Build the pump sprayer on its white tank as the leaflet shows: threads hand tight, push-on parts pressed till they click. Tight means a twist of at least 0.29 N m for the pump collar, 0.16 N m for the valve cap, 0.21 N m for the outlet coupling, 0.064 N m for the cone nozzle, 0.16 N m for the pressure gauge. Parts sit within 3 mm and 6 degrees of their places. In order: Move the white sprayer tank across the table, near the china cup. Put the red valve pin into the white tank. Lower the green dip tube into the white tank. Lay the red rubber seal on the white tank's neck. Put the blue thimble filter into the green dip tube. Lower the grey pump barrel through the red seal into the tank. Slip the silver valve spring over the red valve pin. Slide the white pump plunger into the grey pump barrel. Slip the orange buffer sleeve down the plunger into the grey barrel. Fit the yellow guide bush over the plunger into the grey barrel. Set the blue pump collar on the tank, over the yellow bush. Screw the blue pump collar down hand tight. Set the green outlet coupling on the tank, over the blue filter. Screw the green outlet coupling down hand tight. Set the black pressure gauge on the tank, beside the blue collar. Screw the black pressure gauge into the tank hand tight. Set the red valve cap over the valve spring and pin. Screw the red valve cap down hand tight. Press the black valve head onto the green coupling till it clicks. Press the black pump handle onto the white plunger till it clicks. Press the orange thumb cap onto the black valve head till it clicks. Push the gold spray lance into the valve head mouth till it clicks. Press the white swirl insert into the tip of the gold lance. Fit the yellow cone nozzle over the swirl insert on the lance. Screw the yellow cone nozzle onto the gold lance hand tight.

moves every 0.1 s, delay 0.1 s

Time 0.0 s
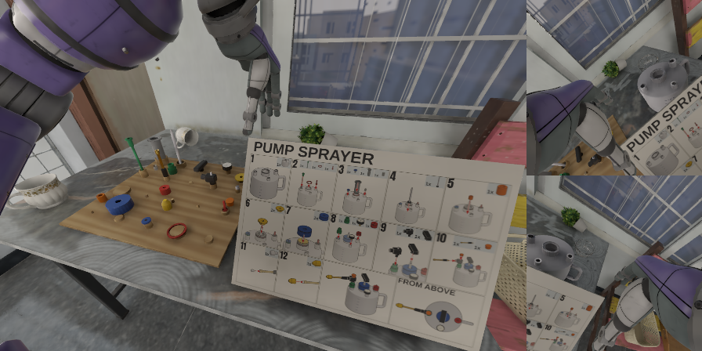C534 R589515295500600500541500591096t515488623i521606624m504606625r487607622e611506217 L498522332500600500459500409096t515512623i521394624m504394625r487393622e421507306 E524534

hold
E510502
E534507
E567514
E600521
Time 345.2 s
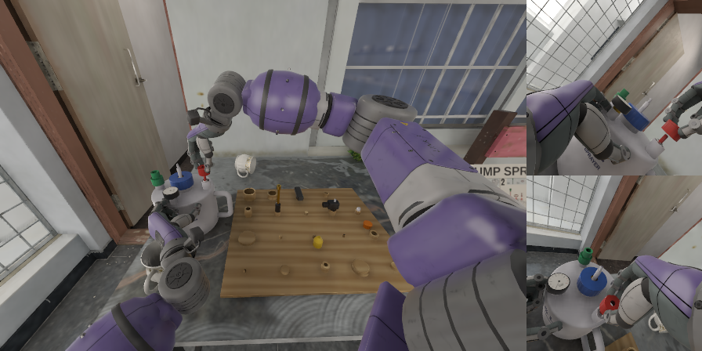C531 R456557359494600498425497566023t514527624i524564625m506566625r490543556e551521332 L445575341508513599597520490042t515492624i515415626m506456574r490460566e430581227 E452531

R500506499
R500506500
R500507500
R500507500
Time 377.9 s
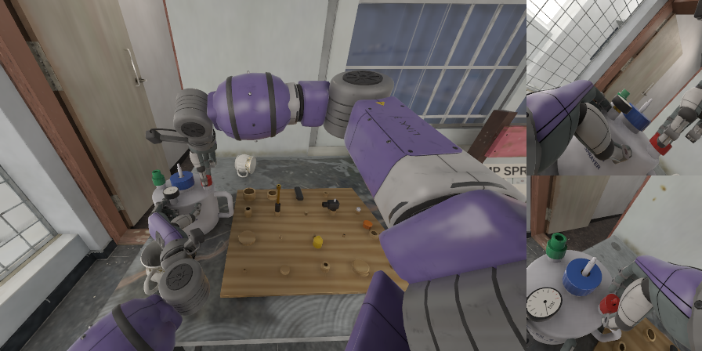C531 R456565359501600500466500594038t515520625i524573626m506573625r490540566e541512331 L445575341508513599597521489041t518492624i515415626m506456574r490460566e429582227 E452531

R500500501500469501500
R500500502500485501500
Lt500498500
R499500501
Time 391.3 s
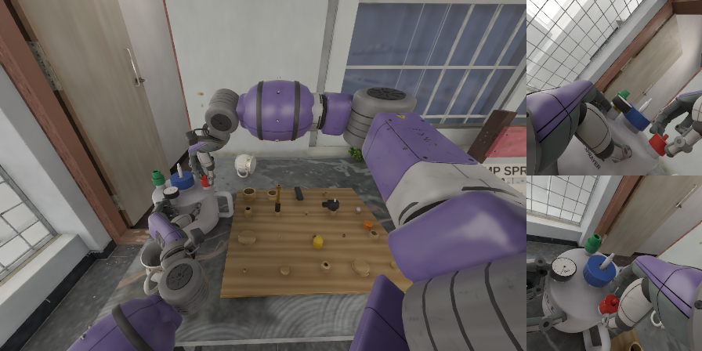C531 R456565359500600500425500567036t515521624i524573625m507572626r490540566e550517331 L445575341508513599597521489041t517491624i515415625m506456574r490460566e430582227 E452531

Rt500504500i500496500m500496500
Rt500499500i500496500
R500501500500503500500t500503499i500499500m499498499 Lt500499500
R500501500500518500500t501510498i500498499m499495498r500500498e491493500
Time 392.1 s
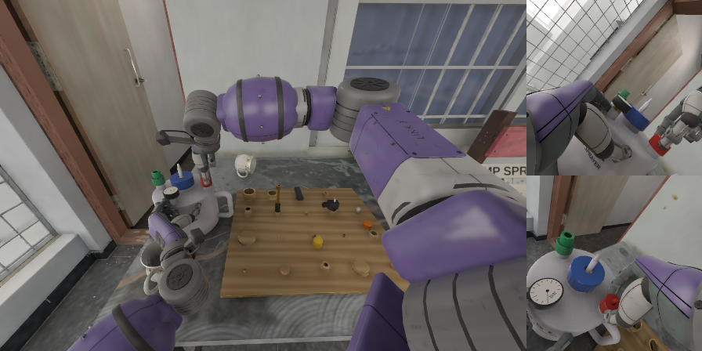C531 R457566359500600499472501596025t514527624i523567625m506567625r490540563e542514331 L445576341508512599597521489041t517491624i515415625m506456574r490460566e430582227 E452531

R499501500501554500500t502515496i499492499m500490497
R500500500501554500500i499492498r500501497e450498492 Lt500499500
R500500500500553499500
R500501500500549499500e453498486
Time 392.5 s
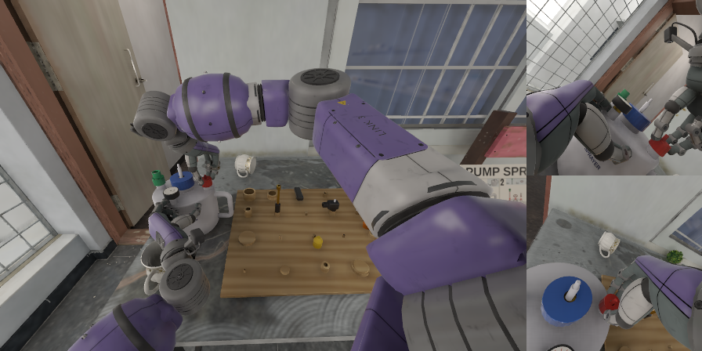C531 R457566359499600500560501580024t515527624i524566625m506566625r490541559e516512328 L445576341508512599597521490042t517492624i515415625m506456574r490460566e430582227 E452531

R500501499500542499500t503516496r500501498
R500500499500525499500 Lt500498501
hold
Rt505516496r500501499
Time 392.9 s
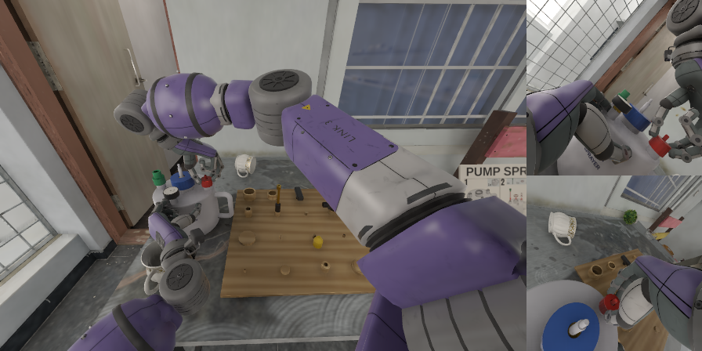C531 R457566359500600499587500550024t513527624i524566625m507567626r490542557e506512324 L445576341508512599597521489042t517492624i515415625m506456574r490460566e430582227 E452531

Li498502499
R499501501
Rt506515496
Rt503508498i499497499m500495498
Rt499500500i500500501m500499500 Li498503500
Rt500499500i500501500m500501500
Rt500499500i500501500m500501500
Rt501498500i500502500m500502500
Rt501498500i500503500m500503500 Li498503500
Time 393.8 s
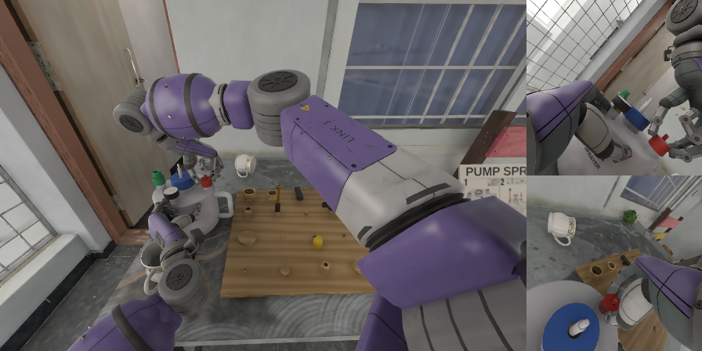C531 R457566359500600500586500551028t512525624i524568625m506569626r490543556e505512324 L445576341508513599597521489041t517492624i515414625m506456574r490460566e429582227 E452531

R500501501500491500500t501495500i500506500m500506499r500499504
R500500501500473500500t501496500i500504500m500504499r500498506e522490506
R500500501500459500500t502497500r500498507 Li498503500
R500500500500452501500r500499505
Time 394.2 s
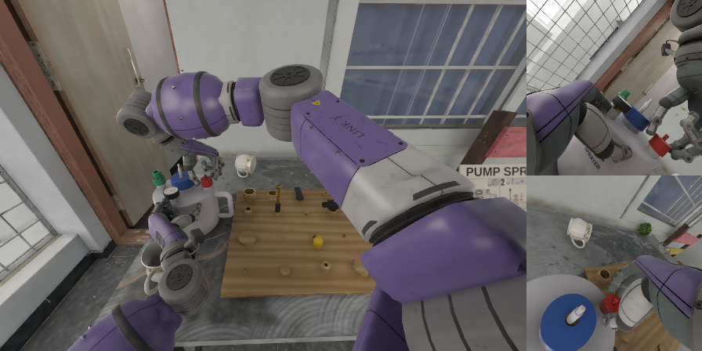C531 R456566359500600500569500572037t514521624i524573625m506574625r490541561e510510326 L445576341508513599597521489042t517492625i515415625m506456574r490460566e430582227 E452531

R500500500500448501500r500499504e549496510
R500500500500446500500e552507510
R500500500499446500500 Lt500498499
R500500502499447500500 Li498503500
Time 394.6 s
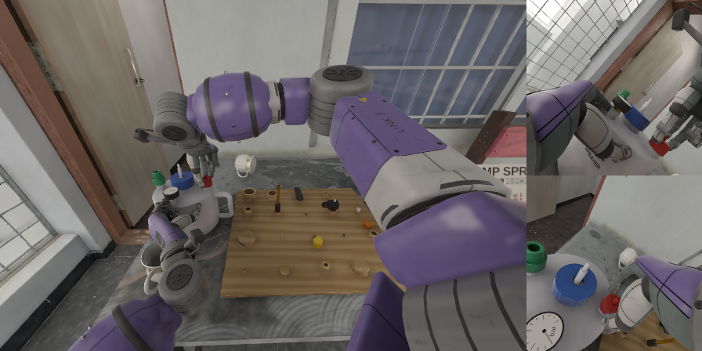C531 R456566359501600500486500599038t515520624i524573625m506574625r490540566e535511331 L445576341508513599597521489041t518492624i515414625m506456574r490460566e430582227 E452531

R500500501500449501500
R500501501500453501500e532513500
R501500501500467501500
R500500502499485501500
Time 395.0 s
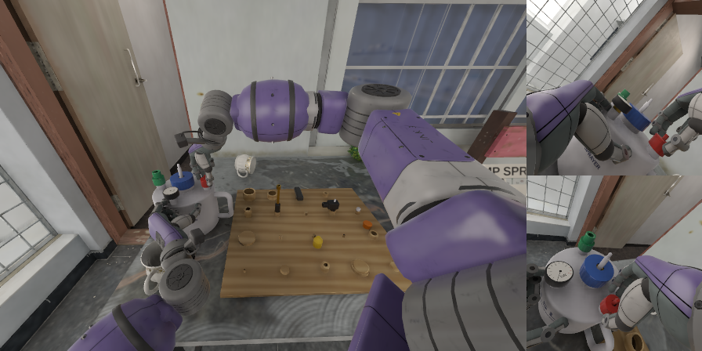C531 R456566359501600501431500572038t515520624i524573625m506574625r490540566e547516331 L445576341508513599597521490041t518492624i515415625m506456574r490460566e430582227 E452531

Lt500498501
hold
R500500501500500500500
hold
hold
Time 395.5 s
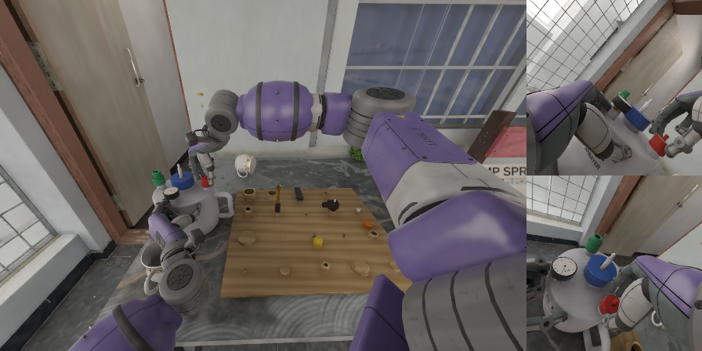C531 R456566359500600500425500566038t515520624i524573625m506574625r490540566e549517331 L445576341508512599597521489041t518492624i515415626m506456574r490460566e430582227 E452531

Rt500505500i499495500m500495500
R501501500500501500500t500510500i499490500m500489500
R501501500500500500500t501508499i499497500m500496499r500500499 Lt501498500
Rt500499500i500499500m500499500r500501500
Rt501511497i499494498m500494497r500500499
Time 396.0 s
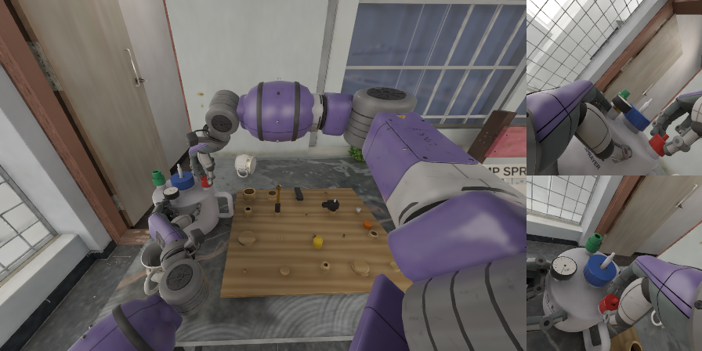C531 R457566359500600500425500566027t515526624i523568625m506568625r490540565e550517331 L445576341508513599597521489041t518492624i515415626m506456574r490460566e430582227 E452531

R499500501500501500500t502526492i499486496m499486495r500500497
Rt504537485i498481494m499481492r500500497
R500500500500503500500r500500497 Lt500498500
R500501500500517500500t505536484i497482494m499482492r500500497
R499501500500532500500e484490500
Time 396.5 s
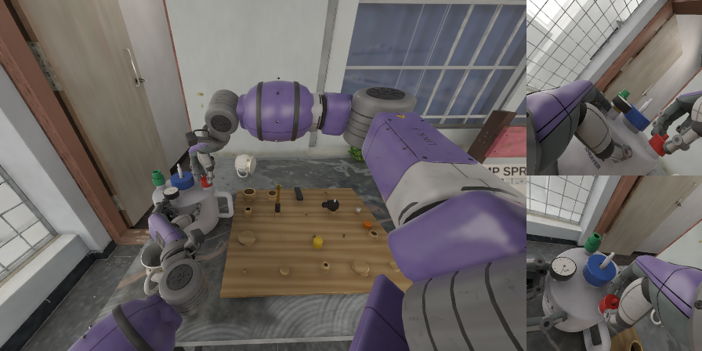C531 R457566359500600500430500571022t514529624i525565625m506566624r490540562e548517331 L445576341508513599597521489041t518492624i515415626m506456574r490460566e430582227 E452531

R500501501500539500500t507534485r500500497
R501501502500537500500t511532487i497485495m500482493r500501497
R500501501500524500500t513530488i497486495m501484494
Rt515527490i497487496m501486495r500501498
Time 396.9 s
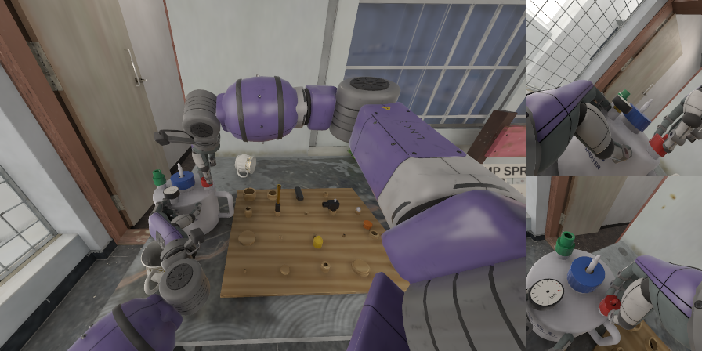C531 R457565359500600500474500597020t506529623i525563625m505565624r490541558e539513331 L445576341508513599597521489041t518492624i515415626m506456574r490460566e430582227 E452531

Rt516525491i497489496m500487495r500501498
Rt517522493i497491497m499488496
R500502500500503499500t517520494i497492498m499490497r500501499
R500502500500510500500t518520494r500501500e490496499
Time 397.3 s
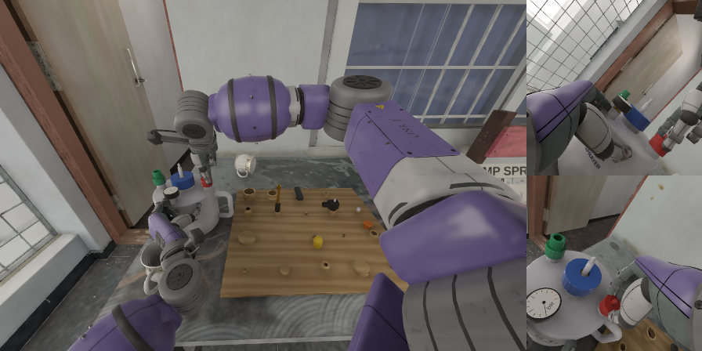C531 R457565359500600500477500597020t507529623i525563625m507565625r490542556e539513331 L445576341508513599597521489041t518492624i515415626m506456574r490460566e430582227 E452531

R500502500499516500500t518519494 Lt499498500
R500502500499512500500m499490496
R500502501499506499500i498493498 Li497502499
Rt504521493i498492497m499488495 Li497502499
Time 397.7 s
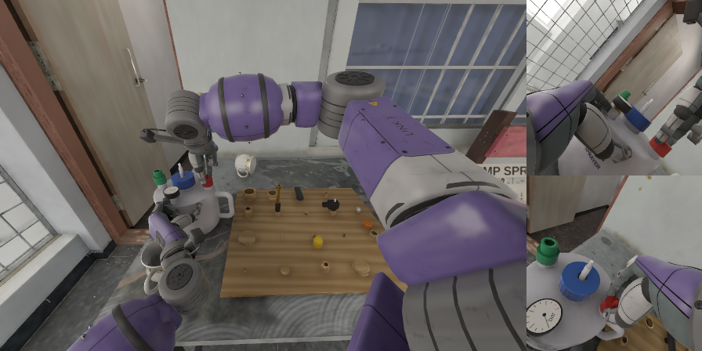C531 R457565359499600500492499600021t521529624i523562625m506566625r490543556e535511331 L445575341509513599597521489042t517492624i515415626m506456574r490460566e430582227 E452531

Rt497520493i498490496m499486494
R501502500500501500500t493517494i498490496m500485494
R501502500500506500500t492518493i499489496m500483493
R501502500500510499500t491517494m500484494
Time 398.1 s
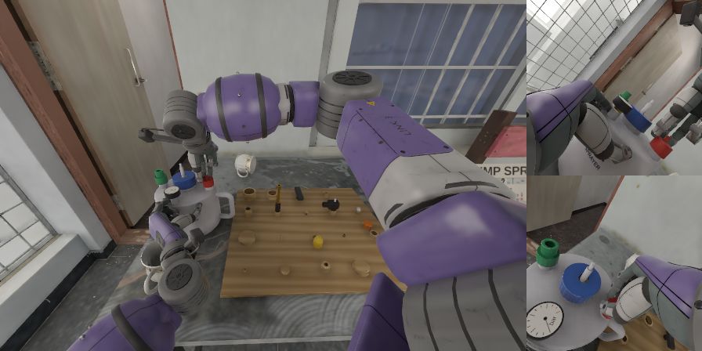C531 R456565359500600500494500600010t527537622i522560624m505564624r490543556e534511331 L445575341509513599597521489042t517493624i515415625m506456574r490460566e429582227 E452531

R501502500499508499500t490516494i499492497
Rt490515495i499494498m500487495
Rt490512496i500496499m500489496 Lt500496500i497501500
R501503500500500500500t489509497i500498500m500490496
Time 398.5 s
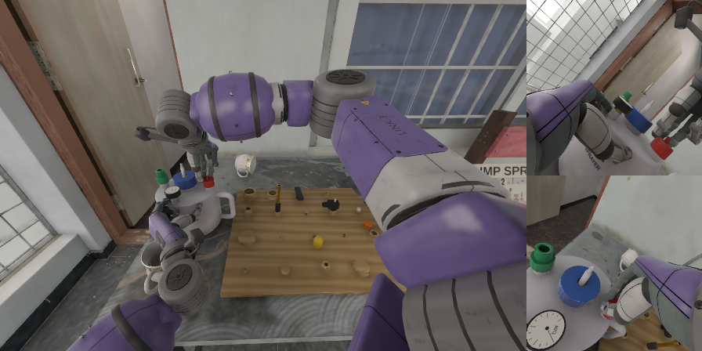C531 R456565359500600500504500600011t524536622i522558623m506565625r490543556e531511331 L445575341509512599597521489042t517493624i515415625m506456574r490460566e429582227 E452531

Rt488508498i500499500m500491497 Lt500495500
R501503501500501499500t488505498i500501500m501492497
R502503501500506499500t488504498
R502503500499510500500t489504498i500502500m500493497 Lt500495500i497500500
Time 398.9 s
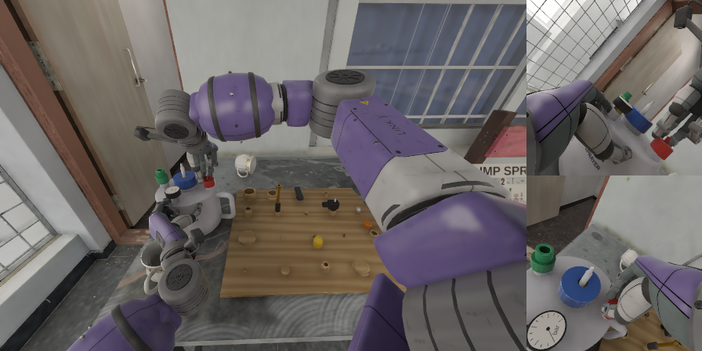C531 R456565359500600500504500600013t521534623i523558624m506565625r490543556e531511331 L445575341509512599597521489042t517493624i515415625m506456574r490460566e429582227 E452531

R502503500499507500500t489506498i500499500m500491497e494498499
Rt489509497i500497499m499488496 Lt500494500
Rt490513496i499495499m499487495
Li498500499
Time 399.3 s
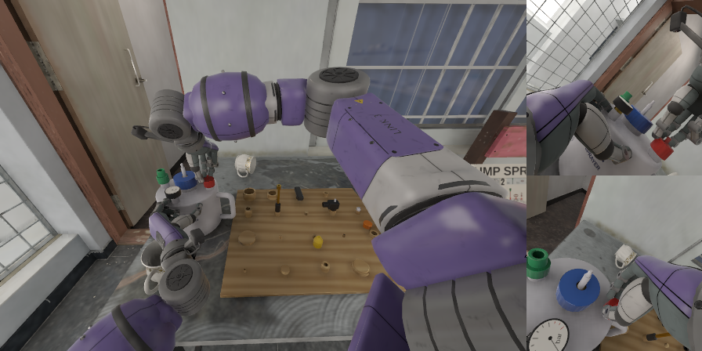C531 R456565359499600500514500599014t519533623i523558623m507566625r490543556e529510330 L445575341509512599597521489042t517493624i515415626m506456574r490460566e430582227 E452531

Rt490511496i500498500m500487495
R502503500500503499500t490510496i500500499m500490496 Lt501493500
R502503500500508499500t491508497i500501500m500491497
R502504500499509500500t491507497m500491497
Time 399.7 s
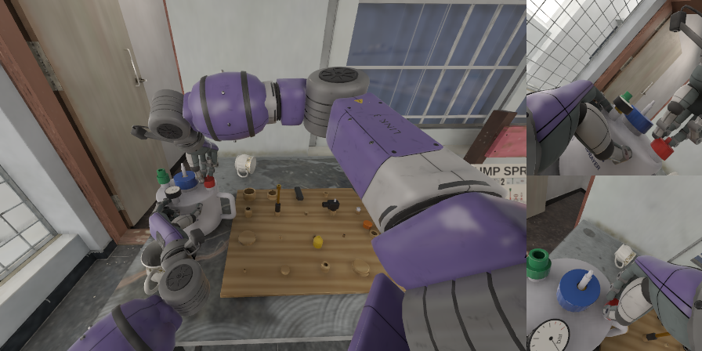C531 R456565359500600500516500599013t518533623i523556623m506566625r490543556e528510330 L445576341509513599597521488042t517493624i515414625m506456574r490460566e429582227 E452531

R502503500499506500500t492508497m500488496
Rt492509497i500499500
Lt500492500
hold
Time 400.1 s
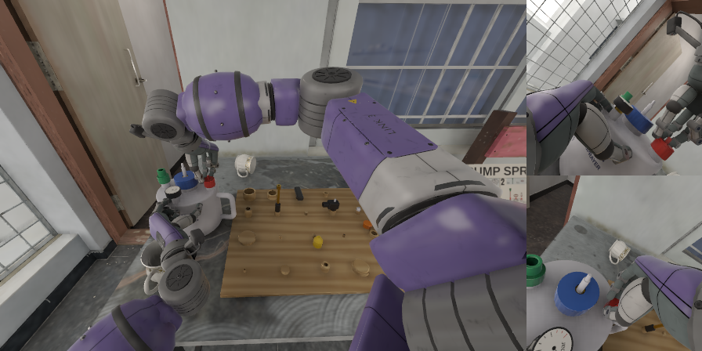C531 R456565359500600500525500597015t519532624i523557623m507567626r490543556e526510330 L445576341509513599597521488042t518492624i515414625m506456574r490460566e429582227 E452531

Rt495505498m500493498
Rt500501500i500501500m500499500
Rt500499500m500501500 Li497501500
R501503500t499498500i500502500m500502500 Lt501492500
Rt498498500i500503500m500502500
Rt498497500i500503500m500502500 Lt501491500
R500502500500499500500t498491500i500512501m499507499r500499503 Li497502500
R501501500500498500500t497489501i501516502r500499505
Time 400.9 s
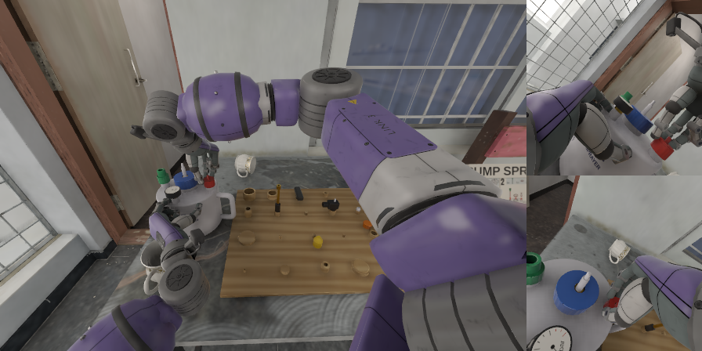C531 R457566359500600500525500597022t518528624i523560623m507570626r490543556e526511330 L445576341509513599597521488042t518492624i515414625m506456574r490460566e429582227 E452531

R502501500500497500500t498492501i501516502m499504500r500499505
R501500500500497500500t498497501i501506501m500500501r500499505
R501499500500497500500t499500500i500499500m500499500r500499505 Lt501494500
R501500500500497500500r500499504 Lt501495500i498504499
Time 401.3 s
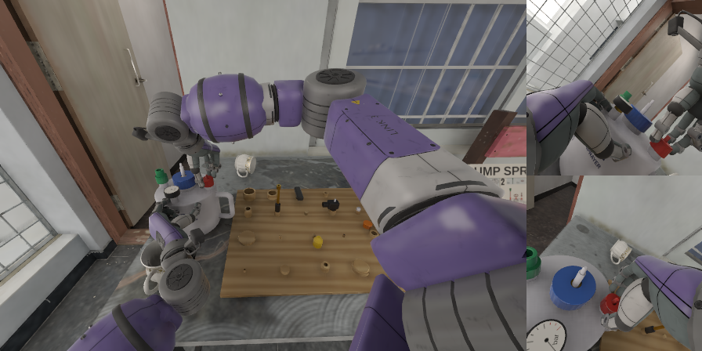C531 R457566359500600500521500598041t515519625i524576626m506575626r490541563e528511330 L445576341508513599597521489040t518489624i515413626m506456574r490460566e430582227 E452531

R501500500500497500500m500499500 Li498505499
R501500499500497500500 Lt501496500
R502500499500497500500 Lt500496500i498506500
R502500500500496500500
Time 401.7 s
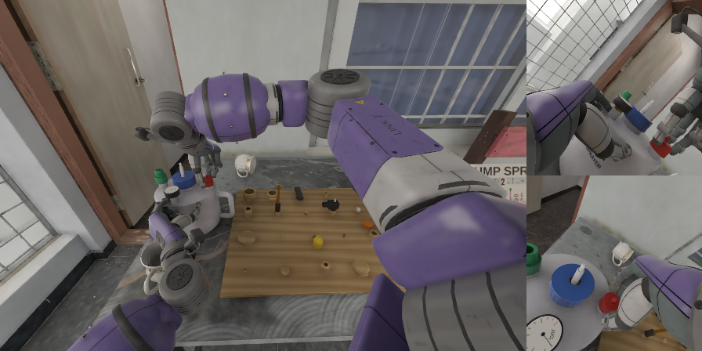C531 R458566358500600500517500599039t515520624i524574625m506574625r490540566e529511330 L445576341508513599597521489040t518490624i515413625m506456574r490460566e430582227 E452531

R502500500500497500500 Lt500497500i498506500
R501501500500497500500
R501501500 Lt500497500i498506500
Lt500497500
